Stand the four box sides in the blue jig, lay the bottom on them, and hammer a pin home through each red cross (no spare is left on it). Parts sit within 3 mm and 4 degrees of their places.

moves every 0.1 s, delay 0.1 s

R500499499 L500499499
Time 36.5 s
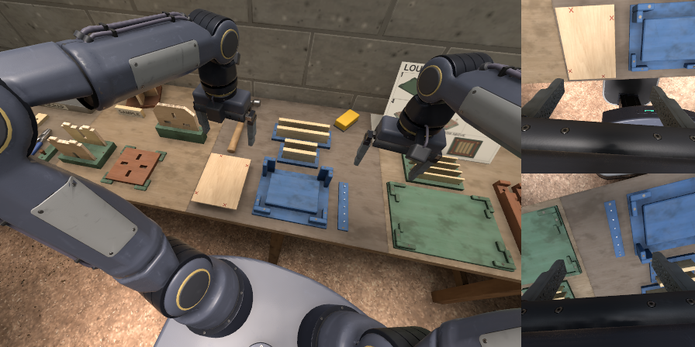C556 R570611325500600500406500534110e579535249 L479607347500600500594500466110e434534285 E520556

B504504505
B513514518
B523525533
B529533543
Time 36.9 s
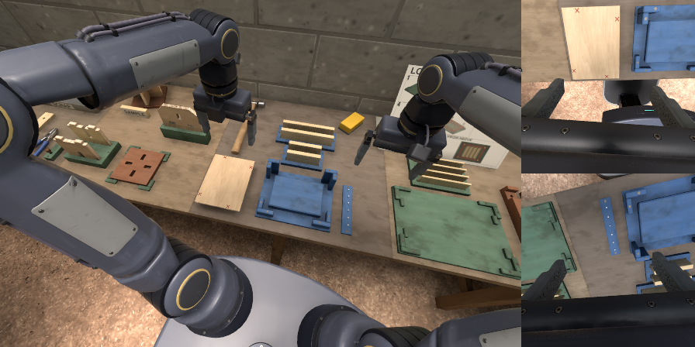C556 R569611326500600500406499535110e578535251 L479606348500600500594500465110e433534286 E520556

B529532541
B523526532
B511512516
hold
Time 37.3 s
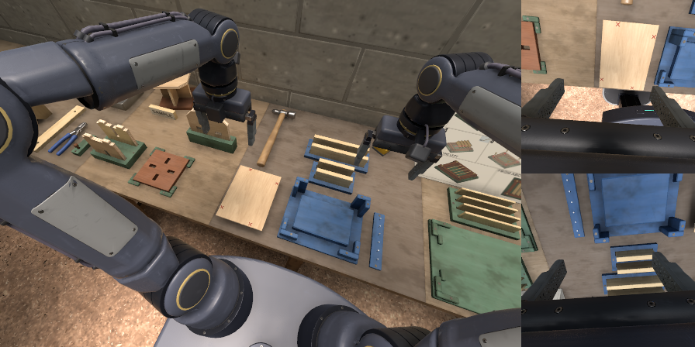C556 R570611325500600499406501534110e580535247 L479607347501600499594499466110e435534282 E520556

hold
hold
hold
hold
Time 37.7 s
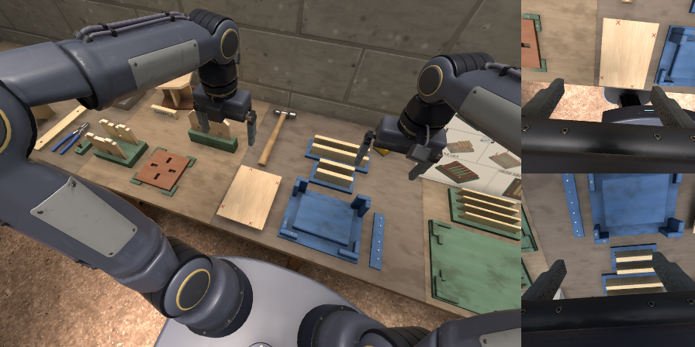C556 R570611325500600500406500534110e579535250 L479607347500600500594500466110e434534285 E520556

hold
hold
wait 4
E493499
E472496
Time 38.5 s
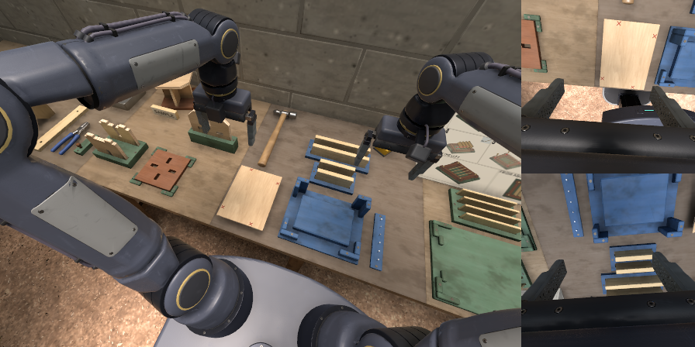C556 R570611325500600500406500534110e579535250 L479607347500600500594500466110e434534285 E520556

E444492
E425490
E428490
E451493
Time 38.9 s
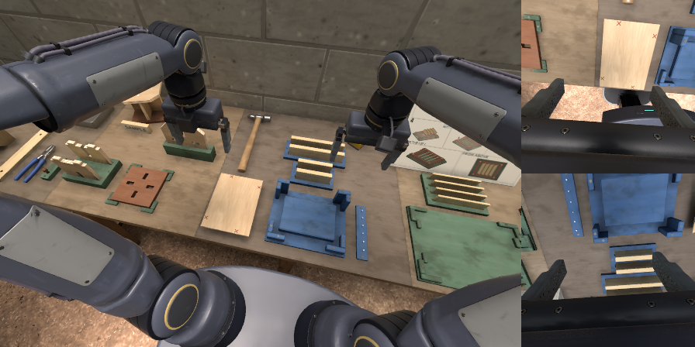C554 R547612338500600500401500513110e573535266 L454607340500600500599500487110e424535269 E507554

hold
hold
hold
hold
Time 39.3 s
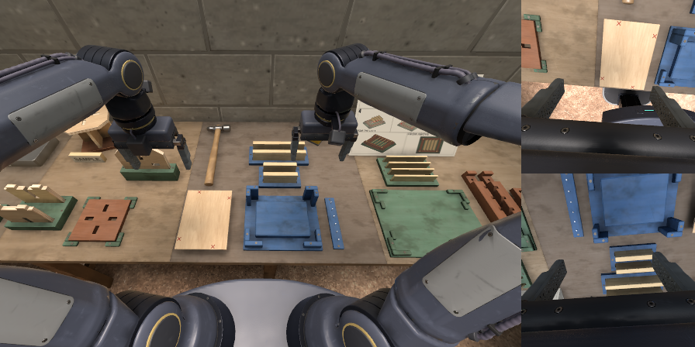C553 R534612343500600500400500501110e568536275 L441608333500600500600500499110e420535259 E500553

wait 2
R499502502500497500460
R498505506500493500460
R496509512500488500460
R494512517500484500500
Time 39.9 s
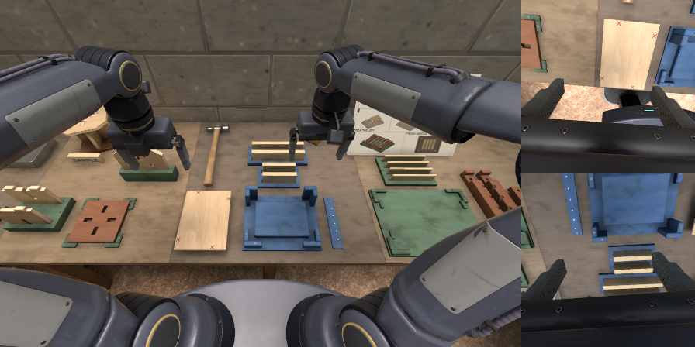C553 R533613346500600500400500494110e567537279 L441608333500600500600500500110e420535259 E500553

R492514520500482500500
R492515521501481500460
R492515521501481500460
R493515520501481500462
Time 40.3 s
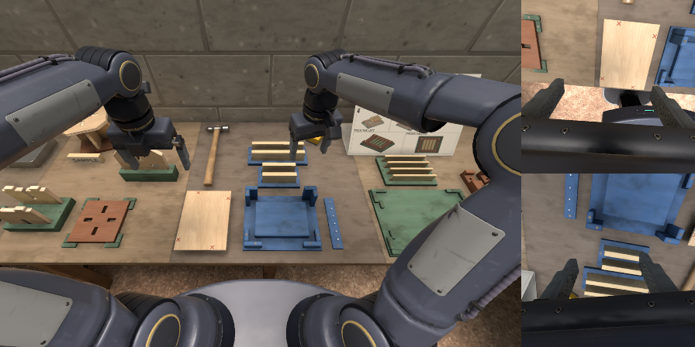C553 R530620354500600500405500467070e564540289 L441608333500600500600500500110e420535259 E500553

R493516520500481500500
R493515520500481501500
R492515521500481501500
R493515521501481500500
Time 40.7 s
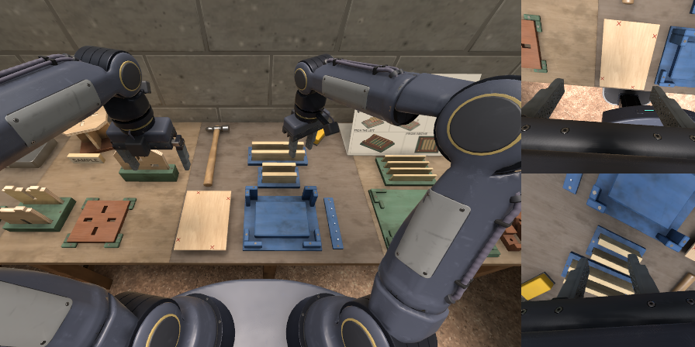C553 R527626363500600499418499443035e562545299 L441608333500600500600500499110e420535259 E500553

R492515521501480500500
R492515520501481500500
R493515521500481500500
R493515521500481500500
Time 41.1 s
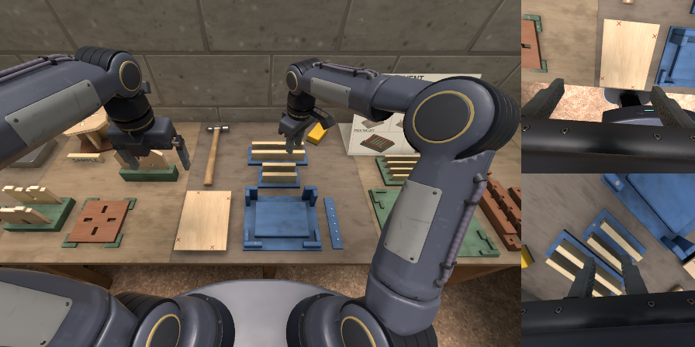C553 R523633372500600500437500422032e559552308 L441608333500600500600500500110e420535259 E500553

R493515521500481500500
R492515520501481500500
R493515520501481500500
R493515520501481500500
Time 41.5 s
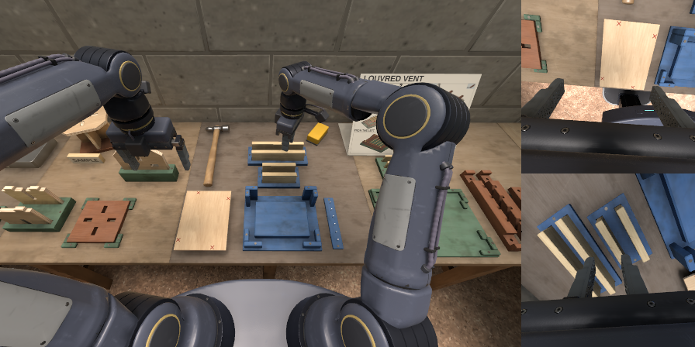C553 R520640382500600500462500408032e556560316 L441608333500600500600500500110e420535259 E500553

R493515520500481501500
R493516519500481500500
R494519517500483500500
R494522514501486500500
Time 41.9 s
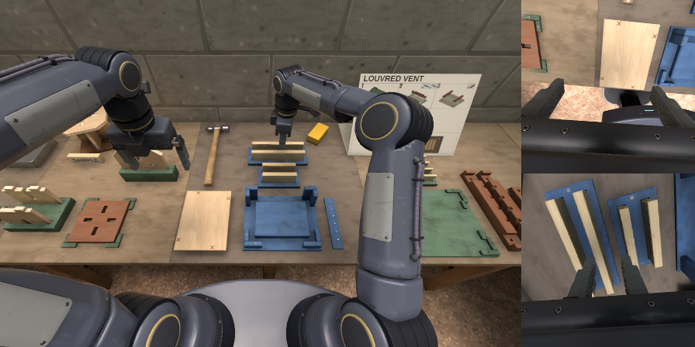C553 R517647390500600499489499401032e552570324 L441608333500600500600500500110e420535259 E500553

R497523509501492500500
R499520503
R501511500
hold
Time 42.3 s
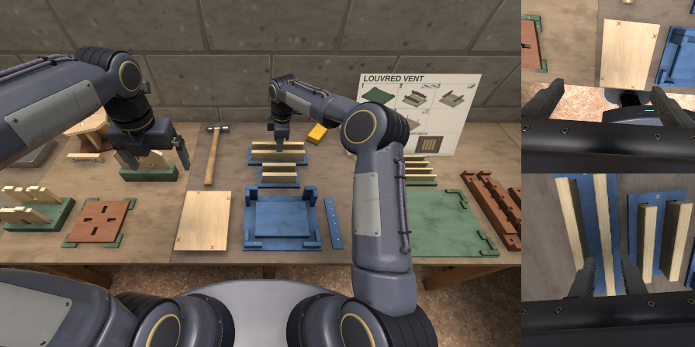C553 R516656394500600500499500400032e551575327 L441608333500600500600500500110e420535258 E500553

R500499499
hold
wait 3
R501499498
hold
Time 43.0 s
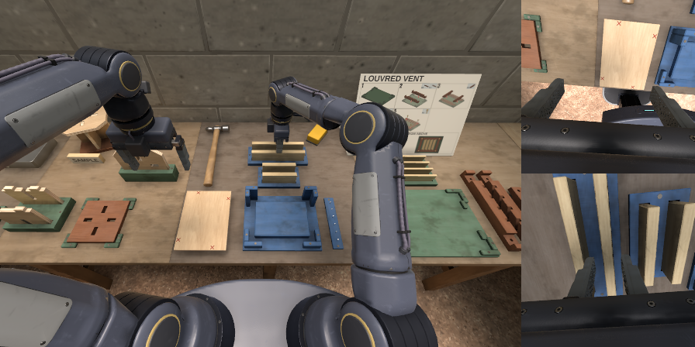C553 R516656394500600500499500400032e551575327 L441608333500600500600500500110e420535259 E500553

hold
hold
R500504499
R500511499
R500519500
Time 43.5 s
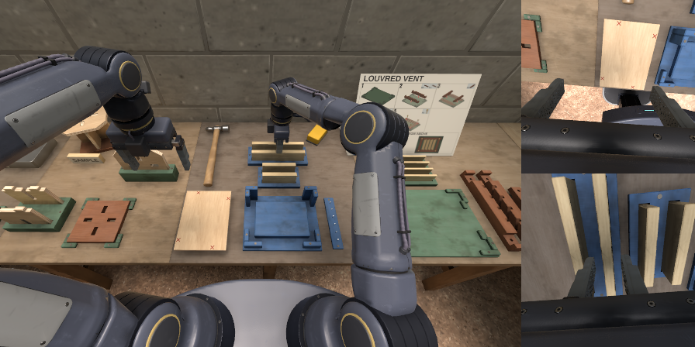C553 R516658394500600500499500400032e551576327 L441608333500600500600500500110e420535259 E500553

R500523500
R500520500
R500514499
R500506499
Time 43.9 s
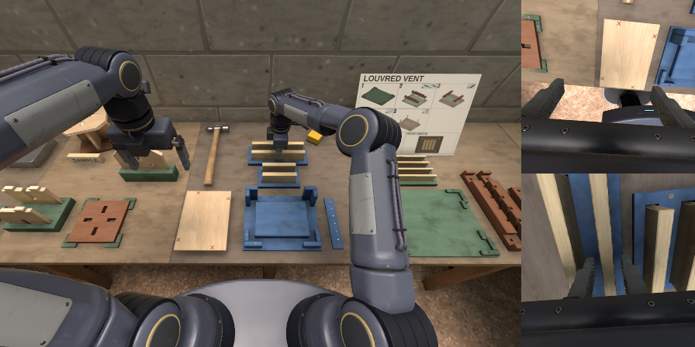C553 R516667394500600500499500400032e550580329 L441608333500600500600500500110e420535259 E500553

hold
hold
R501499499500499500468
hold
hold
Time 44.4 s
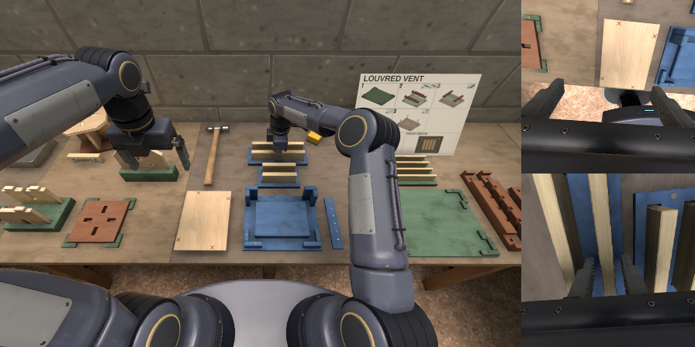C553 R516667394500600500500500400032e550580329 L441608333500600500600500500110e420535259 E500553

hold
hold
hold
hold
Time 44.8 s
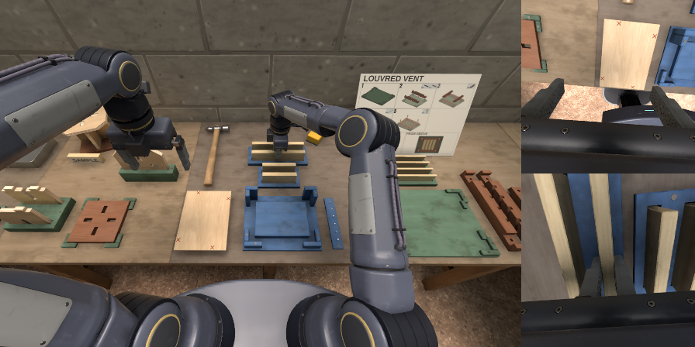C553 R516667394500600500500500400014e550580329 L441608333500600500600500499110e420535259 E500553

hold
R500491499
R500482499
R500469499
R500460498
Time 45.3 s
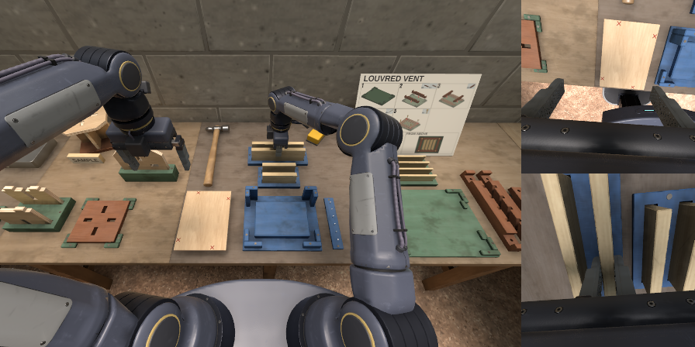C553 R516661394500600500500500400014e550577328 L441608333500600500600500500110e420535258 E500553

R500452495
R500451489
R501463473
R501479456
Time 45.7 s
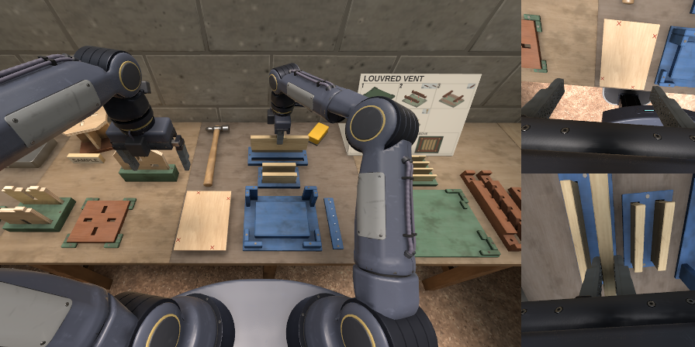C553 R515642389500600500500500400002e552566321 L441608333500600500600500500110e420535258 E500553

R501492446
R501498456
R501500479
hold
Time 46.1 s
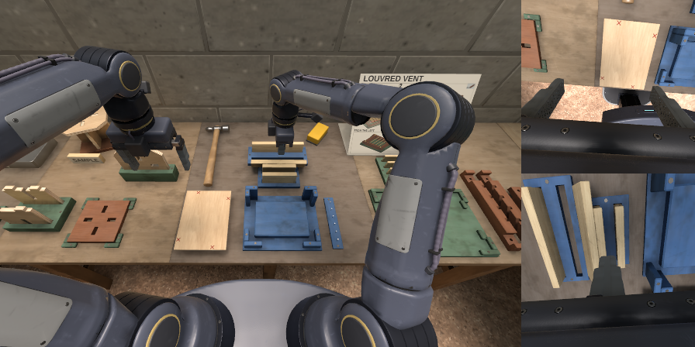C553 R515640373500600500500500400000e558555312 L441608333500600500600500500110e420535259 E500553

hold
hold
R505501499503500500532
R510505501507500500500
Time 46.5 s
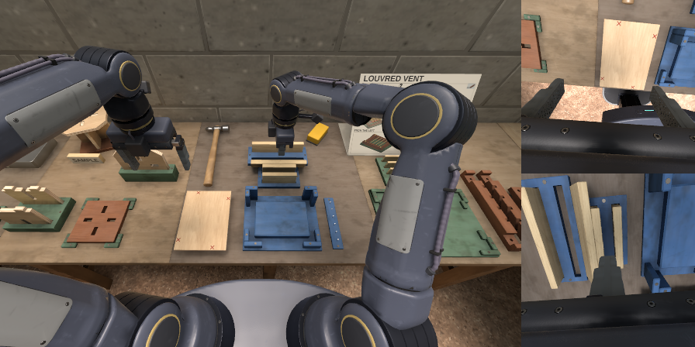C553 R516641373500600501500501400000e558555311 L441608333500600500600500500110e420535259 E500553

R519509502512500500500
R526512504516500500500
R530513504518500500500
R530514504519500500500
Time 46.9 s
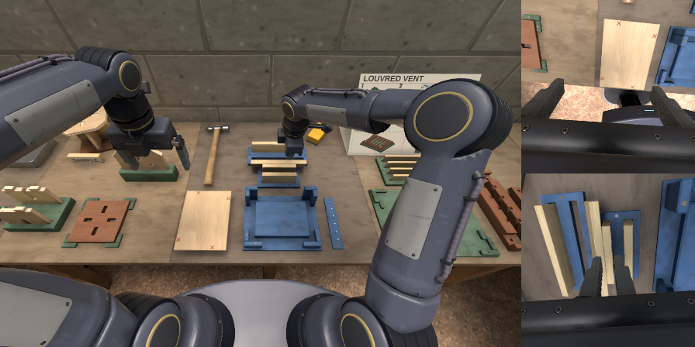C553 R526646374501598522500522402029e564550305 L441608333500600500600500499110e420535259 E500553

R526517505518500500500
R521520507515500501500
R512520508509500501500
R505517507
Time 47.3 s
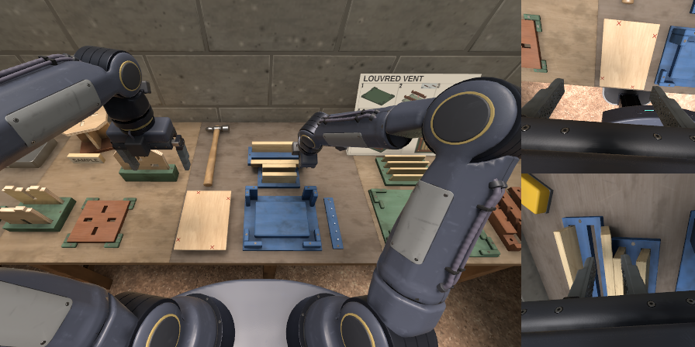C553 R534654377500591541499541409032e564548302 L441608333500600500600500500110e420535259 E500553

R501510504
hold
R500499499
hold
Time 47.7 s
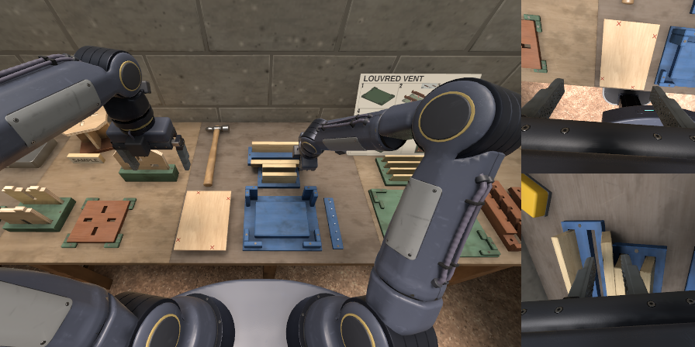C553 R535657379500591542499542409032e563550304 L441608333500600500600500500110e420535259 E500553

R500500500
R500505502
R500510504
R500514506
R500516507
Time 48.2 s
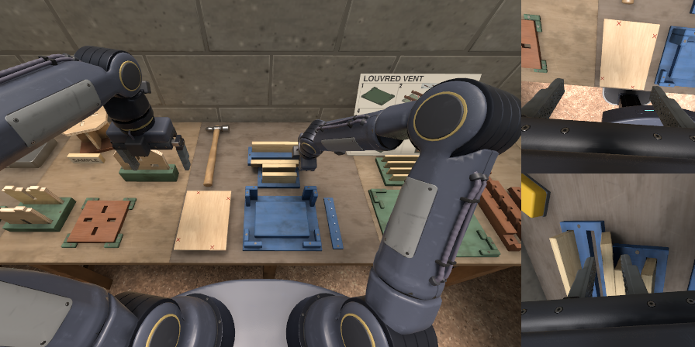C553 R535659380500591542499542409032e562552307 L441608333500600500600500500110e420535259 E500553

R500515507
R499512505
R500507502
hold
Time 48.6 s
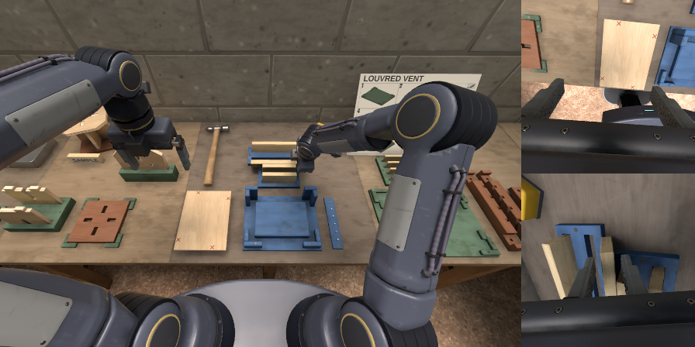C553 R534666383500591542499542409032e560555311 L441608333500600500600500500110e420535259 E500553

hold
R500499499500500500468
hold
hold
hold
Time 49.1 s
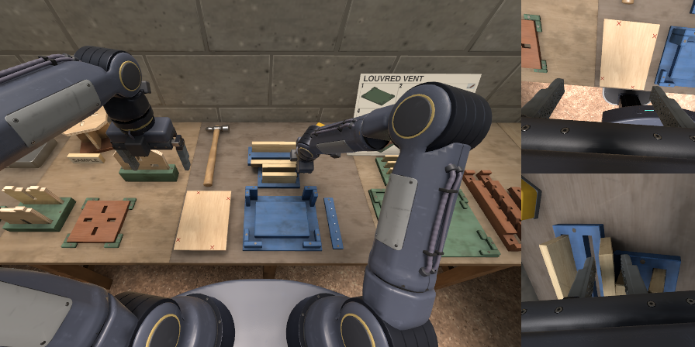C553 R534666383500591542499542409024e560555311 L441608333500600500600500500110e420535259 E500553

hold
hold
hold
R501500499497500500500
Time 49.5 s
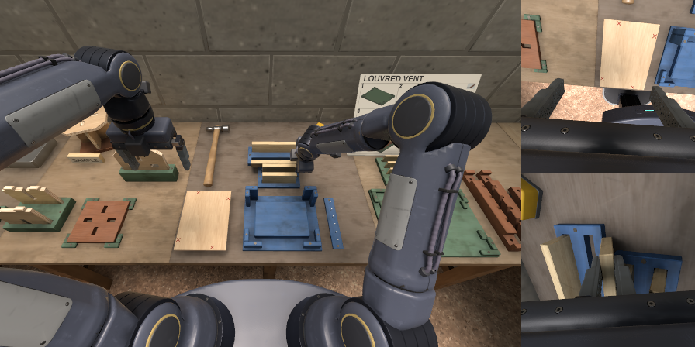C553 R534666383500591542499542409014e560555311 L441608333500600500600500500110e420535259 E500553

R501500500494500500500
R501500502489500499500
R500500503485500499500
R500501503483500500500
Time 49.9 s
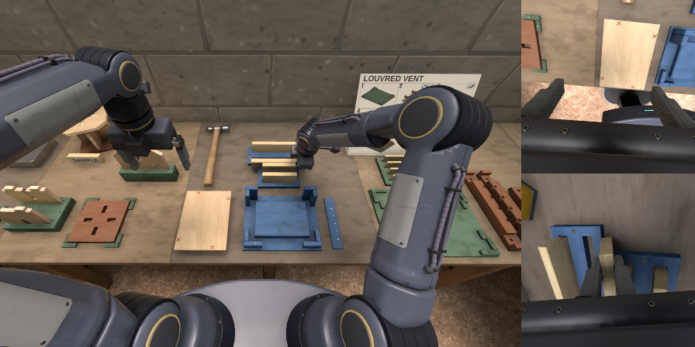C553 R534666384500596528500528404014e565560315 L441608333500600500600500500110e420535259 E500553

R500501504483500500500
R500501503484500500500
R500500503486500500500
R500501501491500500500
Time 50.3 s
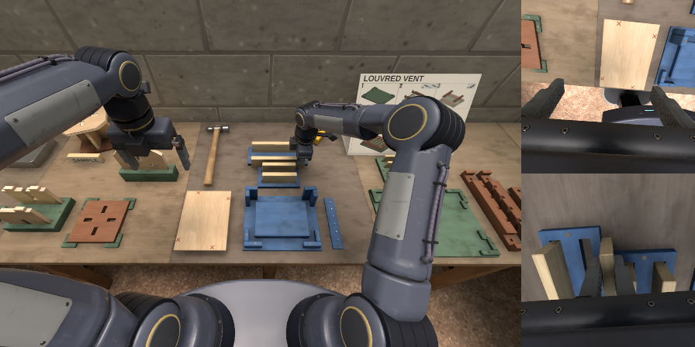C553 R535666386501600504500504400014e565570322 L441608333500600500600500500110e420535258 E500553

R500501500496500501500
hold
R500500499
hold
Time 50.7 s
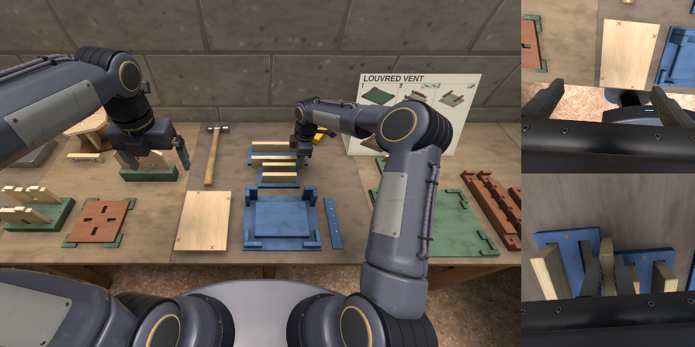C553 R534667386500600501500501400014e565572323 L441608333500600500600500499110e420535259 E500553

hold
hold
R500500499500500500510
R500500499500500500507
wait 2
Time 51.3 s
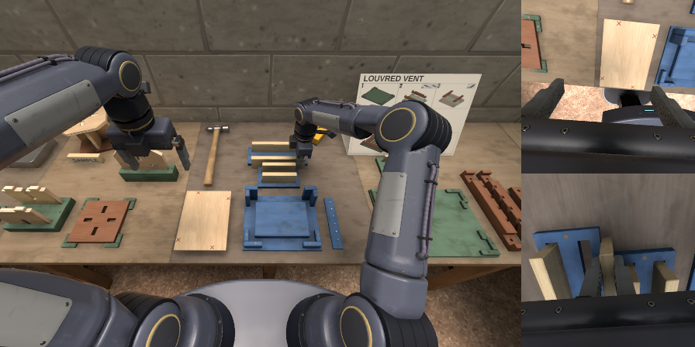C553 R534667386500600500500500400021e565572323 L441608333500600500600500500110e420535259 E500553

hold
hold
R500499500
R497499500
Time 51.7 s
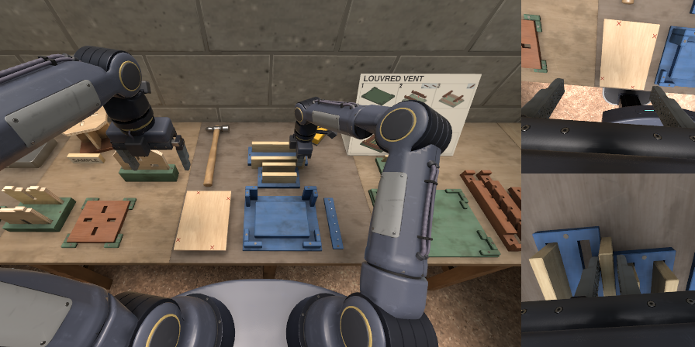C553 R534667386500600500500500400021e565572323 L441608333500600500600500500110e420535259 E500553

R493499500
R490499500
R489499499
R484500499
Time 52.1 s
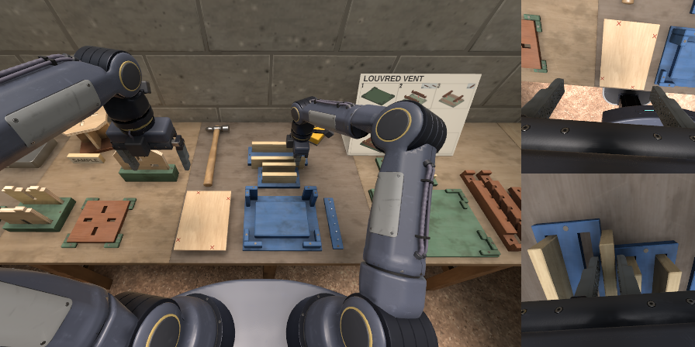C553 R531667386500600500500500400021e563572324 L441608333500600500600500500110e420535259 E500553

R479500499
R473499499
R472499499
R475499498
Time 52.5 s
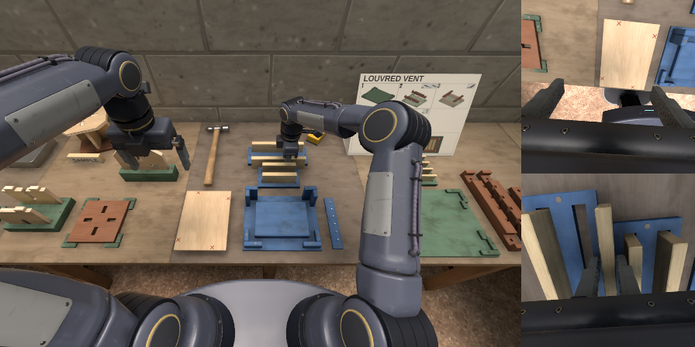C553 R520667386500600500500500400021e556574326 L441608333500600500600500500110e420535259 E500553

R482499499
R490499499
hold
hold
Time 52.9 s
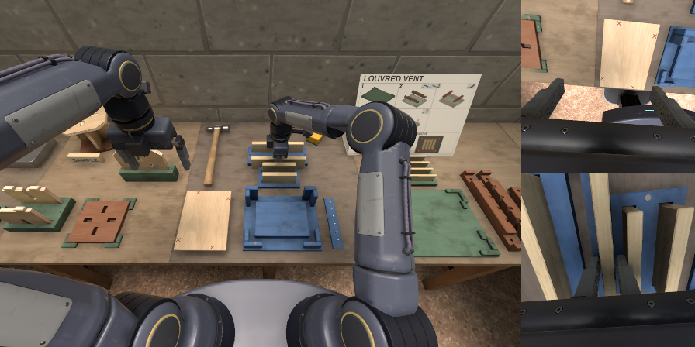C553 R515667386500600500500500400021e553574326 L441608333500600500600500500110e420535259 E500553

R501499499500500500479
hold
hold
hold
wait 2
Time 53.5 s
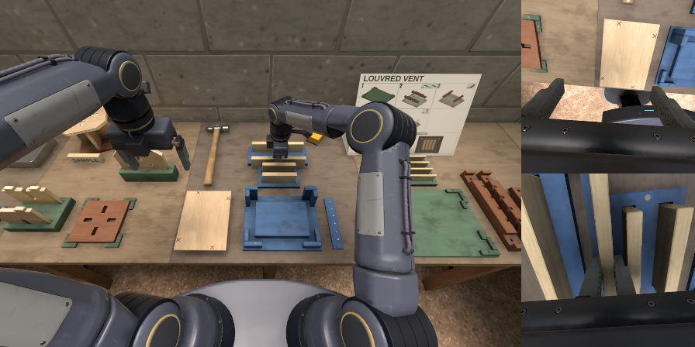C553 R515667386500600500500500400014e553574326 L441608333500600500600500500110e420535259 E500553

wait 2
R501491499
R501481499
R500467499
R500457499
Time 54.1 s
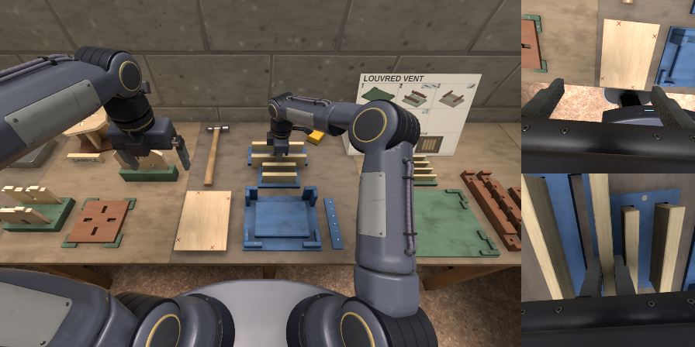C553 R515660386500600500500500400014e554571324 L441608333500600500600500500110e420535259 E500553

R500449493
R500450484
R501466467
R501483451
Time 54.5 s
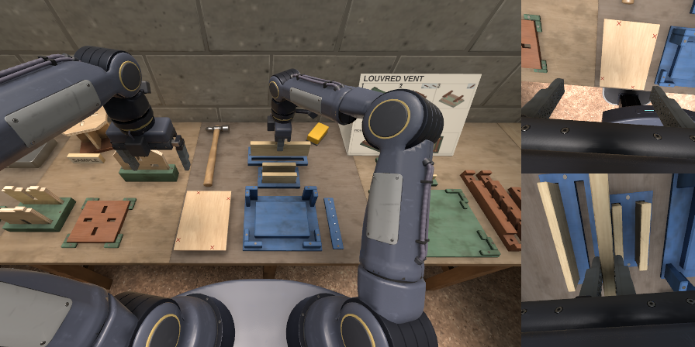C553 R515642380500600501500501400014e556560316 L441608333500600500600500500110e420535259 E500553

R501495443
R501498442
R501501443e515479472
R501504447
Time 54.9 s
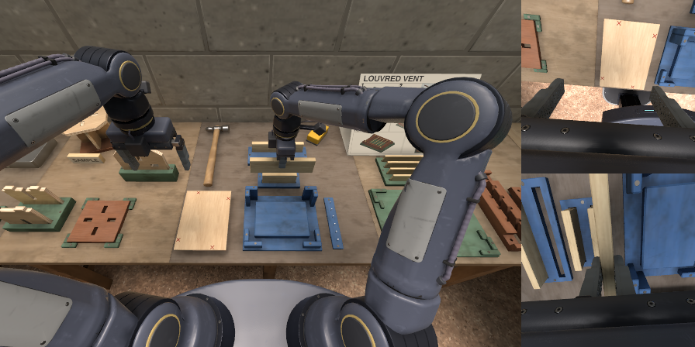C553 R515641356500600501500501400014e563548303 L441608333500600500600500500110e420535259 E500553

R502510463
R501514482
R500511494
hold
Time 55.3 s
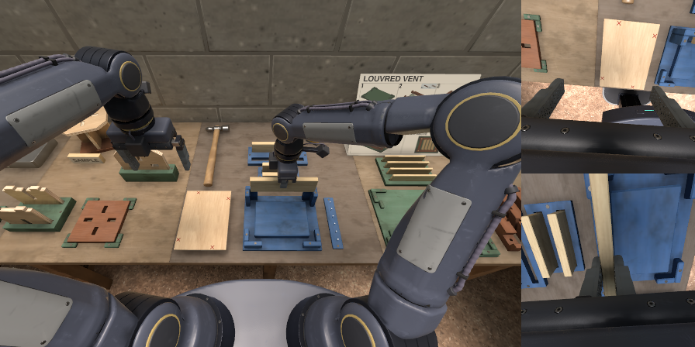C553 R515646346500600500499500400014e564546300 L441608333500600500600500500110e420535259 E500553

hold
hold
R500505500
R499512500
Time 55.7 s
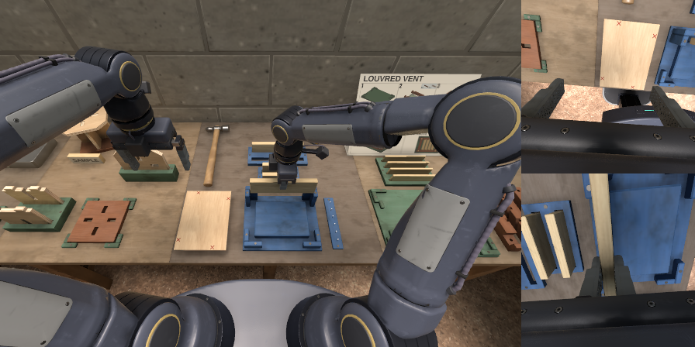C553 R515646346500600500499500400014e564547300 L441608333500600500600500499110e420535259 E500553

R499520500
R500527499
R503528499
R504526499
